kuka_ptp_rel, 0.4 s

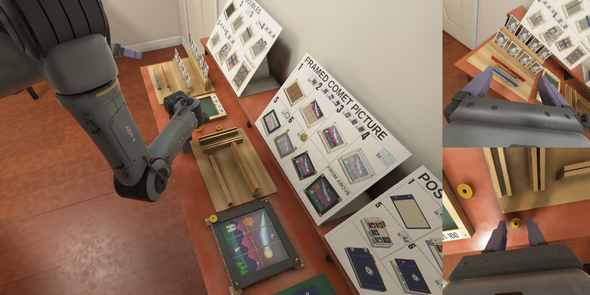R joints -4 13 -29 93 -54 -79 -72, 294 -100 20, 0 -1 -100, -40 -91 1, 42. L joints -38 32 8 115 -18 -12 -128, 394 327 172, 80 -26 -53, -8 -94 34, 94. Torso joints 606. Base. Camera -54 -654 807, 44 45 -78, 71 -71 -1

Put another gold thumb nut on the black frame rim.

R: PTP_REL {A1 1.20, A2 1.61, A3 -2.76, A4 -1.35, A5 2.79, A6 2.62, A7 0.22}
